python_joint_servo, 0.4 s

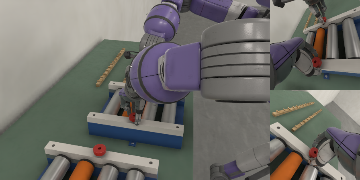R joints 139 19 -118 106 -89 100 -17, 475 -121 899, 0 0 -100, 13 -99 0, 37, tips 15 21 125, 24 73 125, 6 73 125, -10 40 66. L joints 153 47 -138 117 102 -23 -2, 477 108 898, 0 0 -100, -50 87 0, 37, tips 15 -21 124, 24 -73 125, 7 -73 126, -10 -40 66. Torso joints 366. Base. Camera 357 684 1345, 17 -84 -51, -98 -21 1
right.servo_j([2.433, 0.339, -2.067, 1.844, -1.554, 1.750, -0.293])
right.gripper.move(0.037)
right.move_thumb(0.015, 0.021, 0.125)
right.move_index(0.024, 0.073, 0.125)
right.move_middle(0.006, 0.073, 0.125)
right.move_ring(-0.010, 0.040, 0.066)
left.servo_j([2.671, 0.814, -2.407, 2.049, 1.772, -0.410, -0.039])
left.gripper.move(0.037)
left.move_thumb(0.015, -0.021, 0.124)
left.move_index(0.024, -0.073, 0.125)
left.move_middle(0.007, -0.073, 0.126)
left.move_ring(-0.010, -0.040, 0.066)
torso.move(0.366)
base.move(0.000, 0.000, 0.000)

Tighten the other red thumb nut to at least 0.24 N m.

right.servo_j([2.477, 0.407, -2.102, 2.024, -1.766, 1.644, -0.539])
right.move_thumb(0.015, 0.020, 0.125)
right.move_ring(-0.010, 0.041, 0.066)
left.servo_j([2.579, 0.867, -2.263, 2.192, 1.088, -0.652, 0.917])
left.move_index(0.024, -0.072, 0.125)
left.move_middle(0.007, -0.073, 0.125)
